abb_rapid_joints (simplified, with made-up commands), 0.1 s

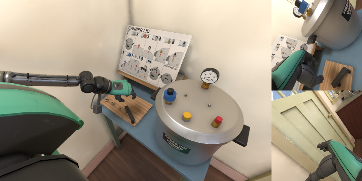R joints -35 0 41 140 31 -20 78, 365 -452 282, 96 22 -16, 23 -97 6, 96, tips 15 -12 123, 21 106 124, 4 106 125, -13 107 122, -28 104 102. L joints 67 108 -88 132 70 -16 -15, 392 349 179, 32 14 -94, -72 68 -14, 21, tips 15 -22 124, 15 -72 126, 6 -43 74, -10 -41 66, -22 -39 59. Torso joints 249. Base. Head 38 38. Camera 120 53 606, 55 48 -68, 61 -79 -7
T_ROB_R: MoveAbsJ [-35.3,0.3,41.4,140.4,31.0,-20.1,78.0], v10, fine, tool0;
T_ROB_R: g_MoveTo 96.0;
T_ROB_R: Set_thumb [14.9,-12.0,123.1];
T_ROB_R: Set_index [21.1,105.6,124.2];
T_ROB_R: Set_middle [3.9,106.3,125.3];
T_ROB_R: Set_ring [-12.5,106.7,121.6];
T_ROB_R: Set_little [-28.1,104.4,102.2];
T_ROB_L: MoveAbsJ [67.4,108.5,-88.5,132.0,70.1,-16.2,-15.2], v10, fine, tool0;
T_ROB_L: g_MoveTo 21.1;
T_ROB_L: Set_thumb [15.4,-21.6,124.3];
T_ROB_L: Set_index [15.0,-72.2,125.5];
T_ROB_L: Set_middle [6.0,-43.1,74.3];
T_ROB_L: Set_ring [-9.8,-40.6,65.9];
T_ROB_L: Set_little [-21.6,-39.4,59.4];
Set_torso [248.8];
Set_base [0.0,0.0,0.0];
Set_head [37.8,37.9];

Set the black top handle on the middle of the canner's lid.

T_ROB_R: MoveAbsJ [-35.2,0.3,41.5,140.5,31.0,-20.2,78.0], v10, fine, tool0;
T_ROB_L: MoveAbsJ [81.4,105.6,-108.2,130.0,38.5,-16.5,13.7], v800, fine, tool0;
T_ROB_L: Set_thumb [15.5,-21.5,124.3];
T_ROB_L: Set_index [14.9,-71.9,125.5];
T_ROB_L: Set_middle [5.8,-43.4,73.8];
T_ROB_L: Set_ring [-9.9,-40.7,65.2];
T_ROB_L: Set_little [-21.4,-39.5,59.4];
Set_torso [248.0];
Set_base [0.1,0.0,0.0];
